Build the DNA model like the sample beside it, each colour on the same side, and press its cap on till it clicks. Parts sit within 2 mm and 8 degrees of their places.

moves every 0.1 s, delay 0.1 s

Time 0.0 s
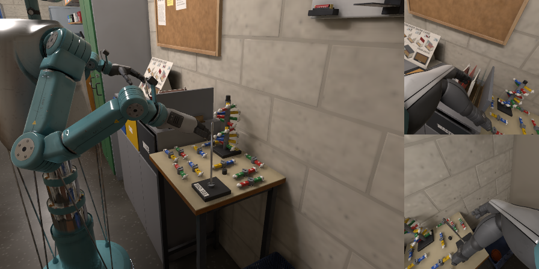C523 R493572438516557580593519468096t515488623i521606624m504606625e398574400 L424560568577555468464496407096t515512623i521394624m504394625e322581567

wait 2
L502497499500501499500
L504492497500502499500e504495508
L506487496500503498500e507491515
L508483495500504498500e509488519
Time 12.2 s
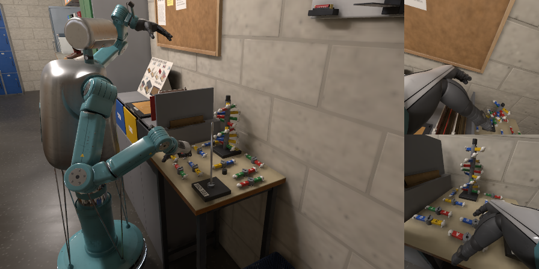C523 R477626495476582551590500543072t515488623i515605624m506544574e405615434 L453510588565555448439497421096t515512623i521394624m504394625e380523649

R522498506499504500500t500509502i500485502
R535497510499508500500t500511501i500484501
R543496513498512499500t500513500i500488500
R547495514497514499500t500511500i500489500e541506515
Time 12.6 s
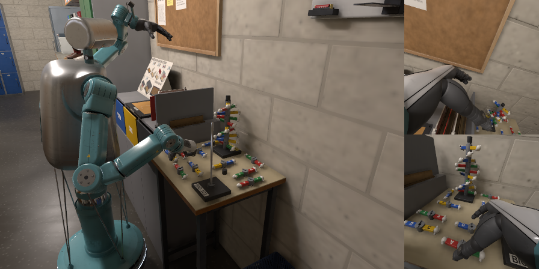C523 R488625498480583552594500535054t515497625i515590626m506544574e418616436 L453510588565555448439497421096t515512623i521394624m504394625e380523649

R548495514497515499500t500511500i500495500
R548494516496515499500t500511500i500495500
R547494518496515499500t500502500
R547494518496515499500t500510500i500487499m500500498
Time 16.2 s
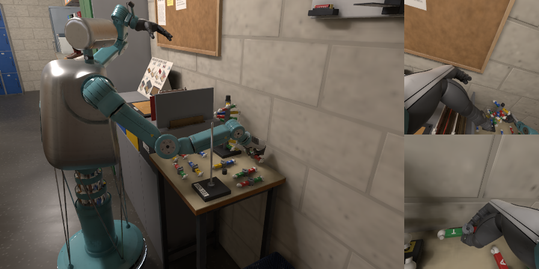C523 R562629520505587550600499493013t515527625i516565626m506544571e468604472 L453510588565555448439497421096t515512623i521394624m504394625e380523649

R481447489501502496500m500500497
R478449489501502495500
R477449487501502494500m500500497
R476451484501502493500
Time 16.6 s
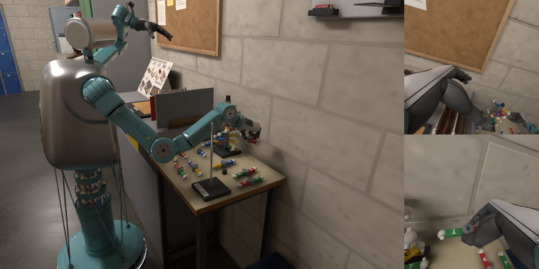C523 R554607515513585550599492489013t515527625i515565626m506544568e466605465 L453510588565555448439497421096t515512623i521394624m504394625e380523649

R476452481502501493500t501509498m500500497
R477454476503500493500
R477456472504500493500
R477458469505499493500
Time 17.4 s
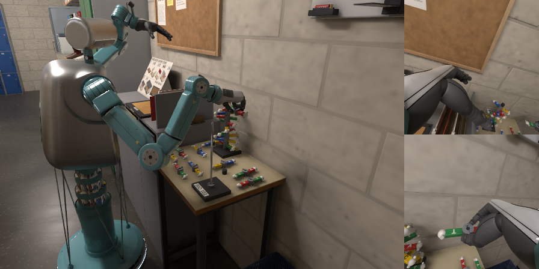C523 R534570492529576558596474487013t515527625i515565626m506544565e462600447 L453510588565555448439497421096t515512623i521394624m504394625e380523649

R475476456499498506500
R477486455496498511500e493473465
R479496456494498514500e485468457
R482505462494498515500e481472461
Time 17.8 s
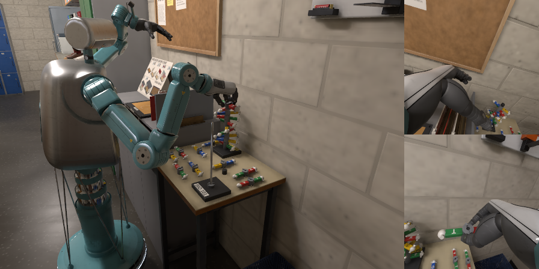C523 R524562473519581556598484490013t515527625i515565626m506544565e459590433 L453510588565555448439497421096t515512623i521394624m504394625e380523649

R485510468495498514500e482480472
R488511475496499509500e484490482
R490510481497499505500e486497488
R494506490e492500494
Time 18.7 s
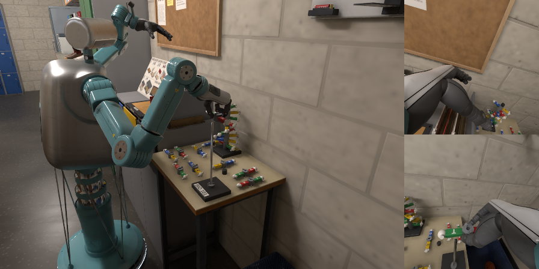C523 R516567459503587550600500493013t515527625i515565626m506544565e451585424 L453510588565555448439497421096t515512623i521394624m504394625e380523649

R490502513e492501495
R489502514e494502497
R492503510e497504500
R496504505e498505501
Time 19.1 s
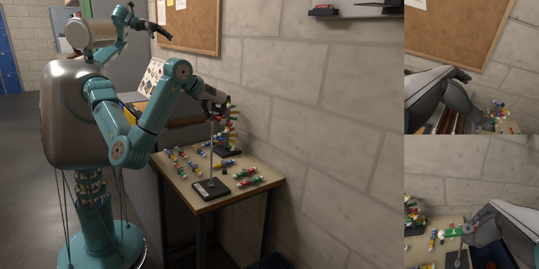C523 R512568463503587550600500493013t515527625i515565626m506544565e449586423 L453510588565555448439497421096t515512623i521394624m504394625e380523649

R499505502e498505501
R500506500e497505501
R500507500
R500507500
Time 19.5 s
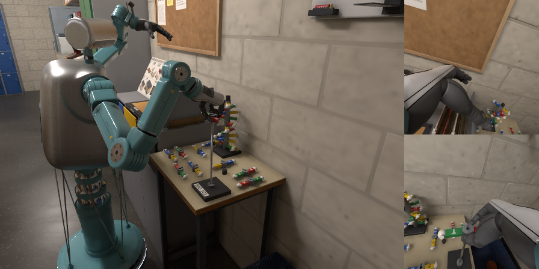C523 R512570464503587550600500493013t515527625i515565626m506544565e448588423 L453510588565555448439497421096t515512623i521394624m504394625e380523649

R500510500
R500523500
R500537500500500499500
R500548500
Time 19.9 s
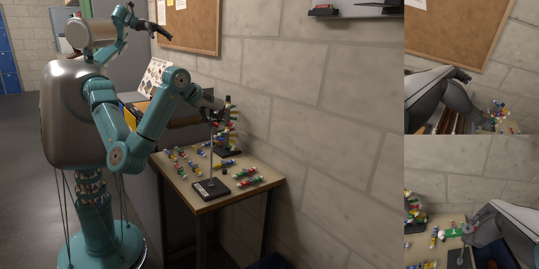C523 R512578464503587550600500493013t515527625i515565626m506544565e444596426 L453510588565555448439497421096t515512623i521394624m504394625e380523649

R500553500
R500556500
R500557500
R500557500
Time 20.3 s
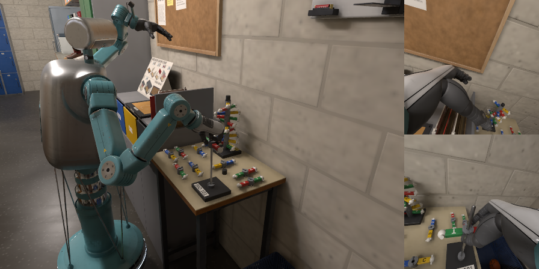C523 R512600464504587550600500494013t515527625i515565626m506544565e432610432 L453510588565555448439497421096t515512623i521394624m504394625e380523649

R500556500
R500557500
R500554500
R499538500
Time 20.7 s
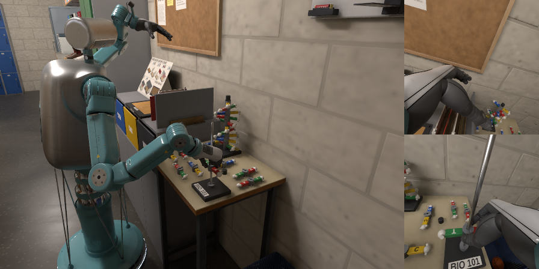C523 R512625464503587550600500494013t515527625i515565626m506544565e421618439 L453510588565555448439497421096t515512623i521394624m504394625e380523649

R500521500
R500511500
R500508500
hold
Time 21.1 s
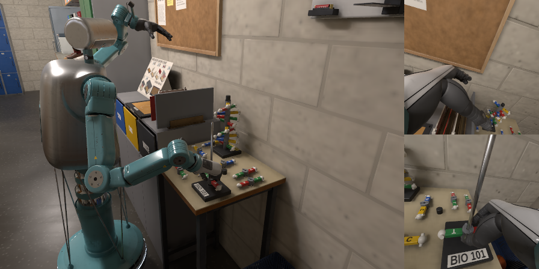C523 R512634464504587550600499494013t515527625i515565626m506544565e418619441 L453510588565555448439497421096t515512623i521394624m504394625e380523649

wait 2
Rt500504499i500495499
R500500500t500501500i500500501
Rt500499500i500501500
Rt500498500i500501500
R500500500t500498500i500502499
R500498499t500497500i500503500
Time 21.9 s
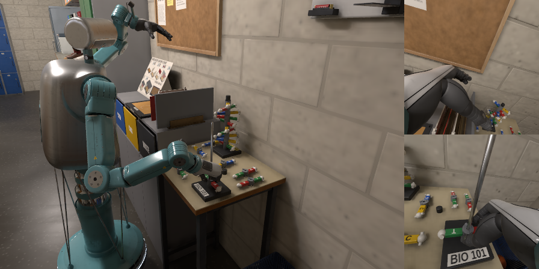C523 R512634464504587550600499494016t515525625i515567626m506544565e418619441 L453510588565555448439497421096t515512623i521394624m504394625e380523649

R499490496t500493499i500509499m500500502
R499480492t500488499i500512499m500500504
R499468485t500492499m500500506
R499460480t500495500m500500506
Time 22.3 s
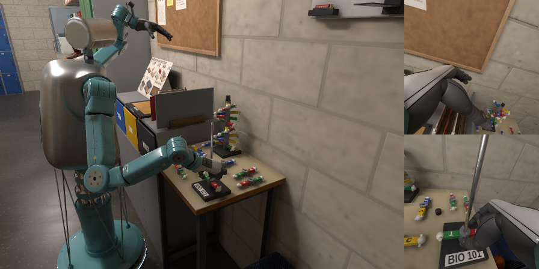C523 R511626461504587550600499493031t515515624i515578625m506544569e420617438 L453510588565555448439497421096t515512623i521394624m504394625e380523649

R498460479m500500505
R498467480
R499481486m500500502
R500494492
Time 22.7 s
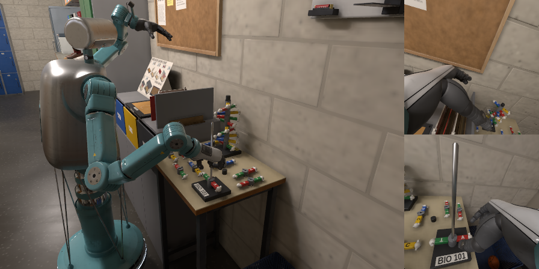C523 R511613453504587550600499493033t515514624i515580625m506544573e424611431 L453510588565555448439497421096t515512623i521394624m504394625e380523649

Rt500501500
hold
hold
R500498500 L500498500
R500493500e500493499 L499492499e507499498
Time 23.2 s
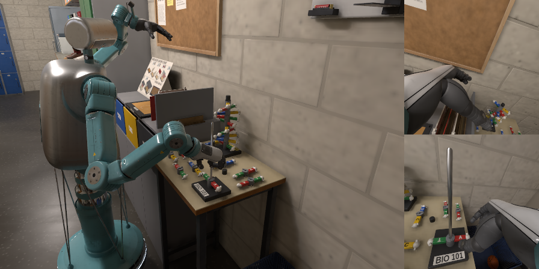C523 R511613452504587550600500493032t515514624i515580625m506544574e424611431 L453510588565555448439497421096t515512623i521394624m504394625e380523648

R500485500e499484497 L498484499e510495496
R500478499e499477496 L498478499e509490495
R499474499e500475495 L499474499e507486494
R499475500e500476496 L500475500e506485494
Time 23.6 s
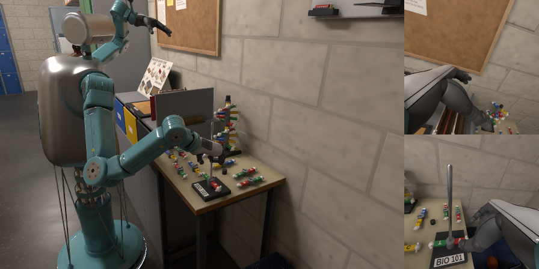C523 R511605452504587550600499494032t515514624i515580625m506544574e424602429 L452502588565555448439497421096t515512623i521394624m504394625e383519646

R500478500e499477497 L501478500e503485495
R500479500e499477497 L501479500e502485496
R500479500e499478498 L500479500e502485496
R500480500e499478498 L500480500e502486496
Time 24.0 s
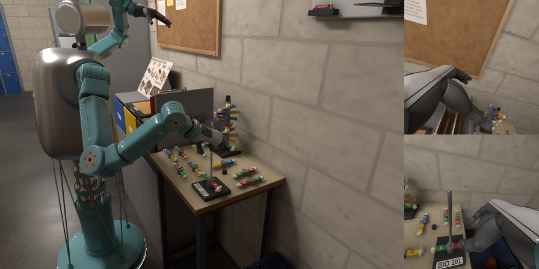C523 R510595452504587550600500494032t515514624i515580625m506544574e424592428 L452492588565555448439497421096t515512623i521394624m504394625e385512644

R501480500e499478498 L501481501e503486496
R500480500e499478498 L501480500e504486495
R500480500e499478498 L501480500e505487495
R500485500e498479499 L501484501e505491496
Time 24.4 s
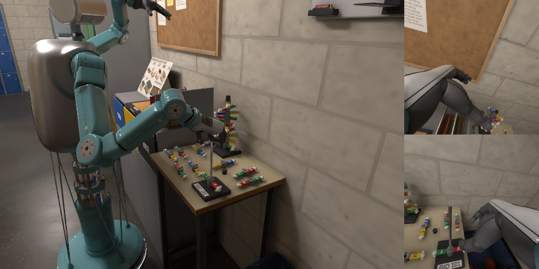C523 R511586452504587550600499494032t515514624i515580625m506544574e424583427 L452484588565555448439497421096t515512623i521394624m504394625e386506642

R501492501e497485500 L502492501e506497497
Le505502498
R500500500
L500500500
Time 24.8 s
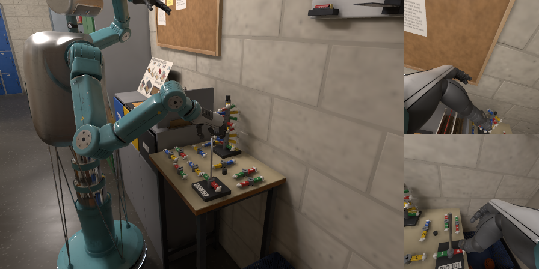C523 R511584452504587550600500493032t515514624i515580625m506544574e423579427 L453481588565555448439496421096t515512623i521394624m504394625e388506641

hold
hold
R502498510
R505495520
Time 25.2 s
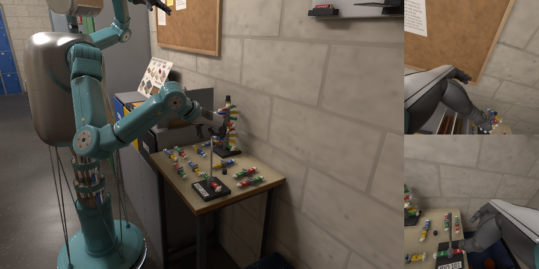C523 R511583452504587550600500493032t515514624i515580625m506544574e423579427 L453481588565555448439497421096t515512623i521394624m504394625e388506641

R507481528
R507468532500501500500
R507462535501503500500
R507465537501506500500
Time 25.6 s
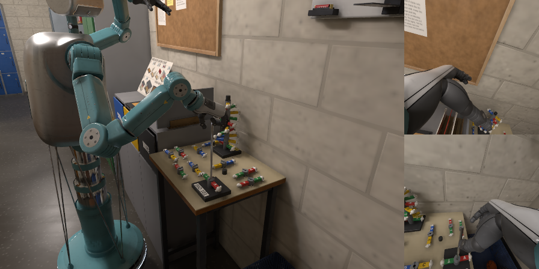C523 R514574464504587550600500492032t515514624i515580625m506544574e432575427 L453481588565555448439497421096t515512623i521394624m504394625e388506641

R508480541502507500500
R508499543502507500500
R507521538502507500500
R506537531502508499500
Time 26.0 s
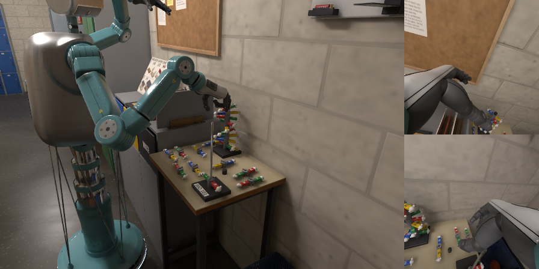C523 R517569482509586550598500482032t515514624i515580625m506544574e440574431 L453481588565555448439497421096t515512623i521394624m504394625e388506641

R505546525502508499500
R504548521502507499500
R504550517502507500500
R504550516502508500500
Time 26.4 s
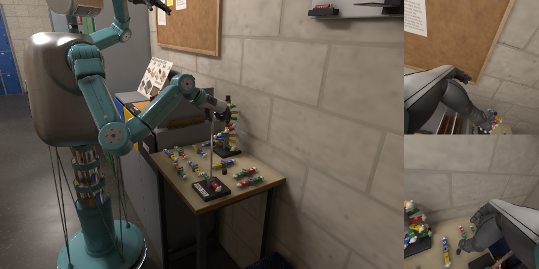C523 R519588492515584551596500472032t515514624i515580625m506544574e434584439 L453481588565555448439497421096t515512623i521394624m504394625e388506641

R503551515501508499500
R503551514501507499500
R503551513501507499500
R504550513502507499500
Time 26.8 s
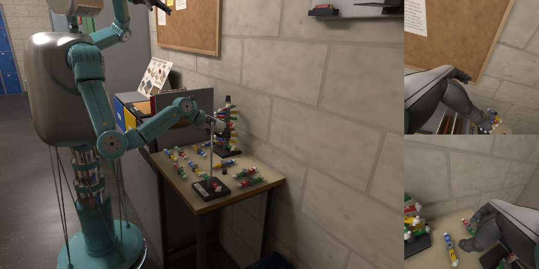C523 R521610498521583551592500461032t515514624i515580625m506544574e426592449 L453481588565555448439497421096t515512623i521394624m504394625e388506641

R504545513501507499500
R504539512501505500500
R504530510501503500500
R504521507
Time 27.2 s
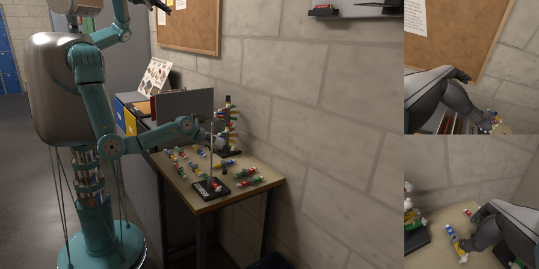C523 R523628504526582551589501454032t515514624i515580625m506544574e423597459 L453481588565555448439497421096t515512623i521394624m504394625e388506641

R502511504
hold
hold
hold
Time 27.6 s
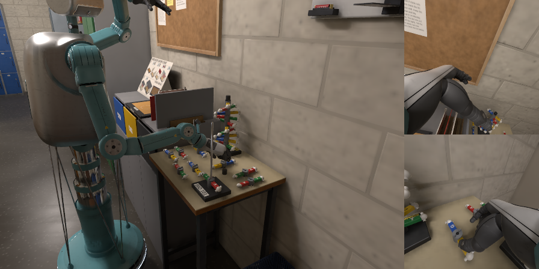C523 R524632505527582551588500453032t515514624i515580625m506544574e423597461 L453481588565555448439497421096t515512623i521394624m504394625e388506641

hold
R503510506500501500500t500503500i500497500
R506519511t500505500i500495500
R507521513e506500515
R506518511499501499500t500504500i500495500e506500512
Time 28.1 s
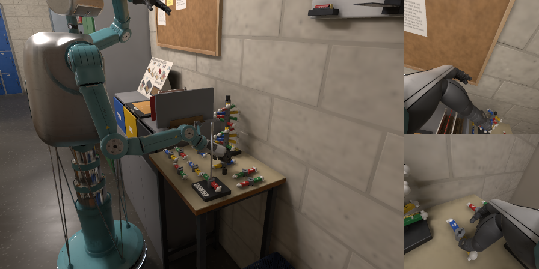C523 R525637508527582551588500452028t515517624i515577625m506544574e424597465 L453481588565555448439497421096t515512623i521394624m504394625e388506641

R504513508t500504500i500495500e504500509
R503508505500500500500e503500507
R501504503t500504500i500496500e501500504
Rt500504500i500496500e500500501
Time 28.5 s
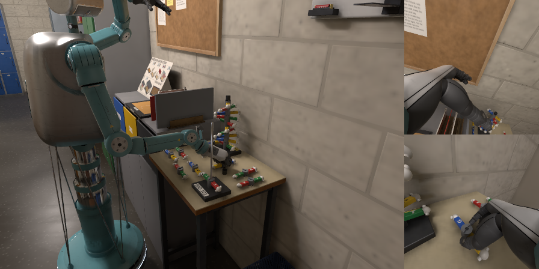C523 R527642511528582550588500452021t515521624i515572625m506544574e426597468 L453481588565555448439497421096t515512623i521394624m504394625e388506641

R500500500t500504500i500496500
Rt500504500i500496500
Rt500504500i500496500
R500498500t500504500i500496500
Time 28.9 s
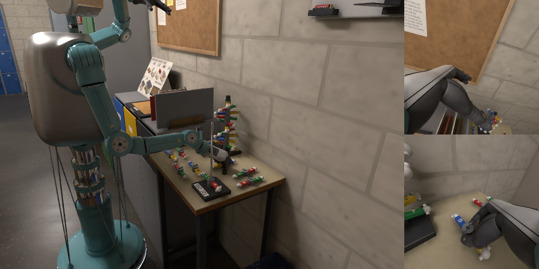C523 R527643512528582550588500452015t515526624i515567625m506544574e426597468 L453481588565555448439497421096t515512623i521394624m504394625e388506641

R500488499500501500500t500501500i500499500
R499476498500502500500t500504499i500495499m500500499
R498464497500508500500t500506498i501494498m500500497
R496456495500514500500t500508498i501492498e498502506
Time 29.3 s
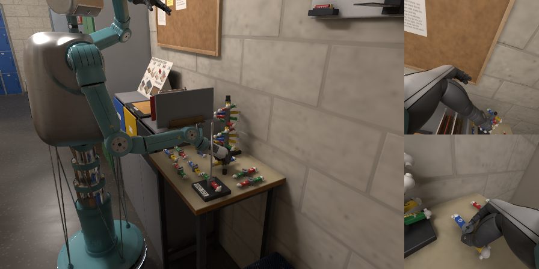C523 R527635511529582549586500449013t515527625i515566626m506544574e425598469 L453481588565555448439497421096t515512623i521394624m504394625e388506641

R495454493500517500500m500500497e502500504
R494457491500519500500t501507499m500500497e506498503
R493459489500520500500m500500497e508498505
R492460487500520500500m500500497e510498509
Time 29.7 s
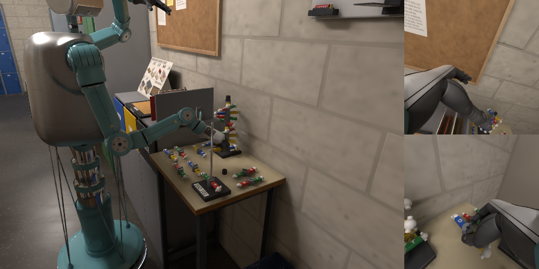C523 R525617507541582540571500429013t515527624i515566625m506544570e427597470 L453481588565555448439497421096t515512623i521394624m504394625e388506641

R491461486500519501500e514496506
R491461485500519501500m500500497e516494506
R490462482499519500500e516495510
R490463481499520500500e515495514
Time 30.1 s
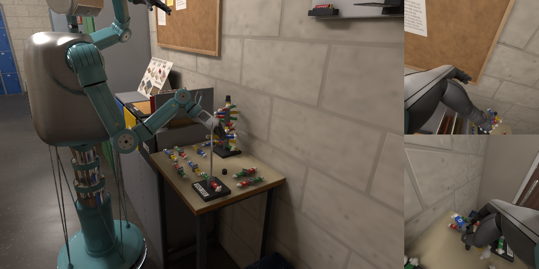C523 R522600500550582528548500412013t515527624i515566625m507544566e432596474 L453481588565555448439497421096t515512623i521394624m504394625e388506641

R489464480500520500500e517494514
R488465479500519500500e518492512
R487465475500517500500e515492514
R486463471500515500500e508494527
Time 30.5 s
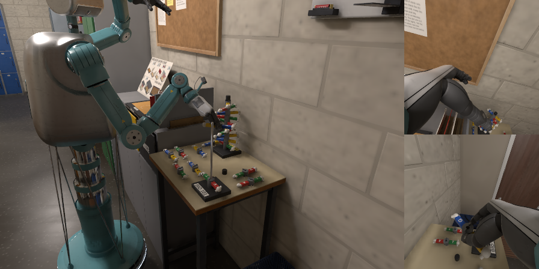C523 R517585491556582513522500402013t515527624i515566625m507544565e438593479 L453481588565555448439497421096t515512623i521394624m504394625e388506641

R483464466499510501500e503496529
R481467462499504501500e503496521
R482474461e502497509
R484483463e502499503
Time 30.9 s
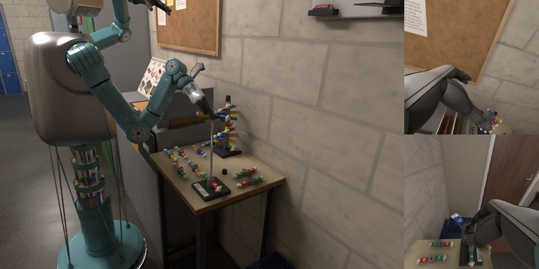C523 R510570476557582507511501401013t515527624i515566625m507544565e440591488 L453481589565555448439497421096t515512623i521394624m504394625e388506641

R487492470e499501502
R490498478e497502499
R495500488
hold
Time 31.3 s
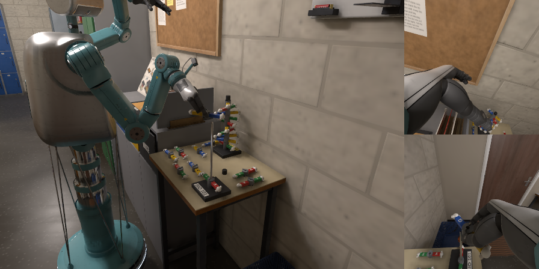C523 R504567464557582507511500401013t515527624i515566625m507544565e439592488 L453481588565555448439497421096t515512623i521394624m504394625e388506641

hold
hold
R508501502499501500500
R515502503499502500500
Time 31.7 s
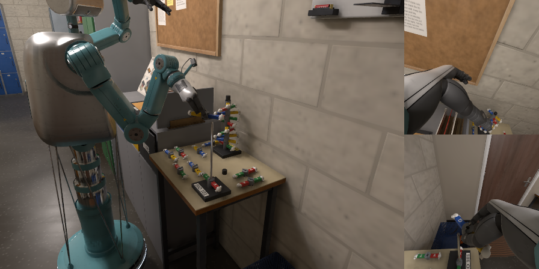C523 R505567464557582506511500401013t515527624i515566625m507544565e439592488 L453481588565555448439497421096t515512623i521394624m504394625e388506641

R516503503
R511503503500501499500
R505504502
R501505500
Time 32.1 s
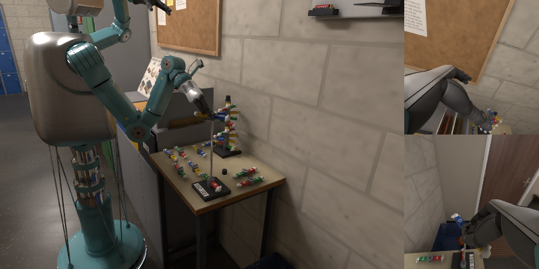C523 R510569465557582504509499400013t515527624i515566625m507544565e440591489 L453481588565555448439497421096t515512623i521394624m504394625e388506641

R500506500
R500507500
R500508500
R500507500
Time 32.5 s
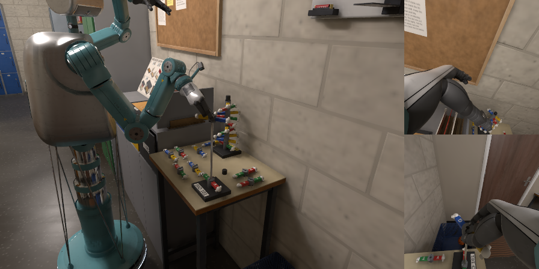C523 R511571465557582504509499400013t515527624i515566625m507544565e438592489 L453481588565555448439497421096t515512623i521394624m504394625e388506641

R500504500
hold
hold
hold
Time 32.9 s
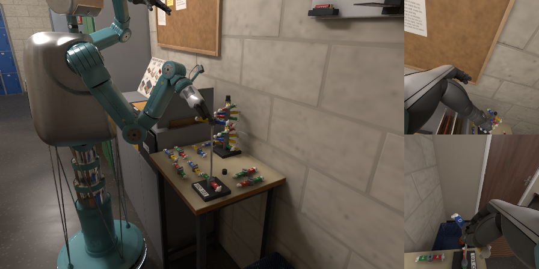C523 R511573465557582504509499400013t515527624i515566625m507544565e437593489 L453481588565555448439497421096t515512623i521394624m504394625e388506641

R500516500
R500533500
R499544499e466514494
R499548499e466513483
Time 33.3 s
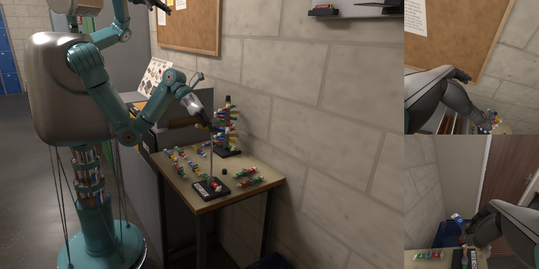C523 R511585465557582504509499400013t515527624i515566625m507544565e428597488 L453481588565555448439497421096t515512623i521394624m504394625e388506641

R500551500e469511470
R500551500e474507461
R500551500e479503458
R500551500e485500460
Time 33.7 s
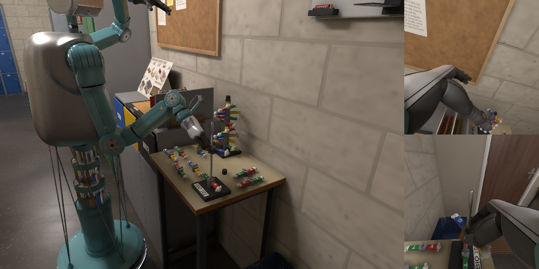C523 R511606465558582504509499400013t515527624i515566625m507544565e416600473 L453481588565555448439497421096t515512623i521394624m504394625e388506641

R499551500e491497462
R499548500e494497472
R500534499e496498487
R500520500
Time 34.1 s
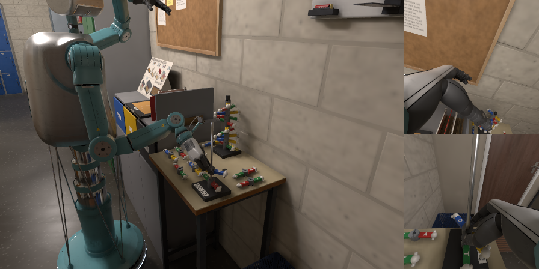C523 R510626465557582504509499400013t515527625i515565625m507544565e413599462 L453481588565555448439497421096t515512623i521394624m504394625e388506641

R500511500
R500508500
R500504500
hold
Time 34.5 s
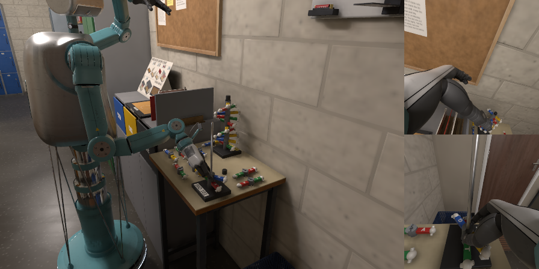C523 R510629465558582504509499400013t516527625i515565625m507544565e413599462 L453481588565555448439497421096t515512623i521394624m504394625e388506641

hold
R500500500t500506499i500495499m500501499
Rt500502500i500498500m500500499
R500499500t500499500i500501500m500499500
Rt500498500i500501500m500499501
R500500500t500498500i500502500m500500501
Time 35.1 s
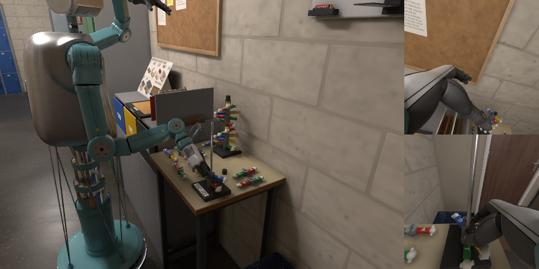C523 R510629465557582504509499400015t516526625i515567625m507543565e413599462 L453481588565555448439497421096t515512623i521394624m504394625e388506641

R499498500t500498500i500502500
R495490502t500495500i500505500m500500501
R490480505500499500500t500490500i500511500m500500505
R484473512500496500500t500490500m500500506
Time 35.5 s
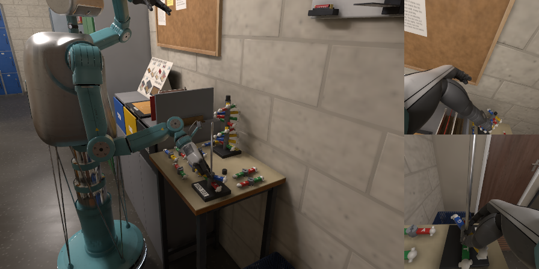C523 R508625466557582505509499400022t516521625i515572626m507543567e411599462 L453481588565555448439497421096t515512623i521394624m504394625e388506641

R480472518500491500500m500500506e488499493
R483479518499486501500m500500504e488497486
R488487516499483501500e489495481
R491492514500481501500m500500502
